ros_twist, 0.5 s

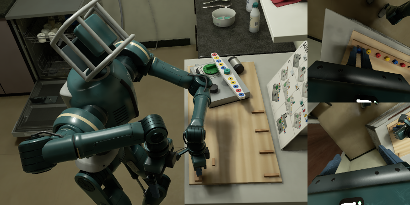R 382 -292 338, 0 0 -100, 0 100 0, 110. L 400 -31 49, 0 0 -100, -48 88 0, 13. Base. Camera 709 -885 1236, -35 66 -66, 92 36 -13

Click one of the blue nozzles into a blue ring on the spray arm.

right_twist: {linear: {x: 0.000, y: 0.000, z: 0.000}, angular: {x: 0.00, y: 0.00, z: 0.00}}
right_gripper: {position: 0.110}
left_twist: {linear: {x: 0.045, y: 0.222, z: 0.080}, angular: {x: 0.01, y: 0.00, z: 0.06}}
left_gripper: {position: 0.000}
cmd_vel: {linear: {x: 0.000, y: 0.000}, angular: {z: 0.000}}
